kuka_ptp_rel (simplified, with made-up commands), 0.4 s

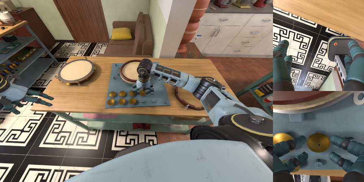R joints 51 41 -61 104 -117 97 -22, 455 -170 23, 0 0 -100, -25 -97 0, 39, tips 19 -28 112, 19 28 112, -19 28 112, -19 -28 112. L joints 111 73 -111 100 -84 89 -65, 461 387 153, 0 0 -100, 0 -100 0, 112, tips 19 66 131, 19 -66 131, -19 -66 131, -19 66 131. Torso joints 680. Base. Head -18 54. Camera 123 -21 549, 55 -18 -82, -30 -95 0

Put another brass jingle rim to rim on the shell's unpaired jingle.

R: PTP_REL {A1 -0.65, A2 0.14, A3 -0.48, A4 -0.07, A5 -1.01, A6 -0.95, A7 0.43}
R: GRIP(39.8)
